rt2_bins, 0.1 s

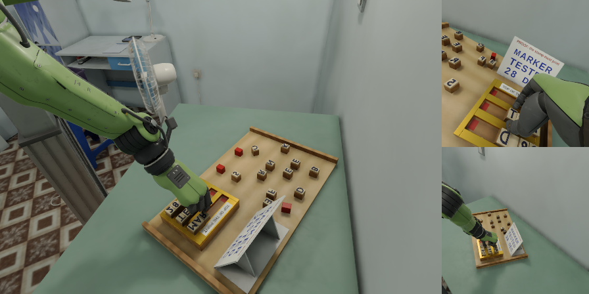R 165 -554 878, 10 14 -98, 31 -94 -10, 14, tips 15 26 124, 15 67 125, 7 44 65, -10 41 58. Base. Camera 46 -919 1361, 37 67 -64, 84 -54 -8

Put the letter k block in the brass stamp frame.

0 129 129 131 130 129 128 213 128 126 128 128 130 128 128 128 128 128 128 130 128 128 128
